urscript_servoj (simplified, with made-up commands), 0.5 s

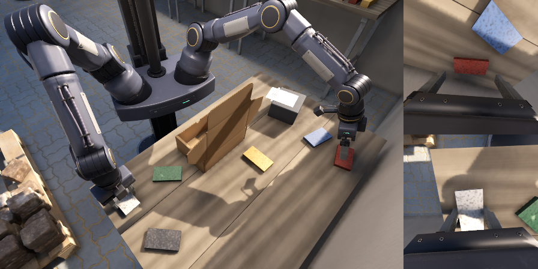R joints 3 40 -13 94 -17 43 -21, 494 -297 16, 0 0 -100, -35 94 0, 54. L joints 13 54 -12 51 -19 50 24, 671 452 75, 28 20 -94, -58 81 0, 110. Torso joints 528. Base. Camera 863 -184 706, -56 26 -79, 43 90 -1
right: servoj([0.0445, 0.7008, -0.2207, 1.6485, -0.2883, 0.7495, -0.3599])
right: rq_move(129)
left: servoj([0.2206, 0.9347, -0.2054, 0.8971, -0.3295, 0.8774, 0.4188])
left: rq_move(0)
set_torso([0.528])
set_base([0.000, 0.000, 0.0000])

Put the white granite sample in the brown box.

right: servoj([-0.0658, 0.5928, -0.2209, 1.6812, -0.2924, 0.8578, -0.2833])
right: rq_move(151)
left: servoj([0.2207, 0.9341, -0.2053, 0.8980, -0.3295, 0.8769, 0.4185])
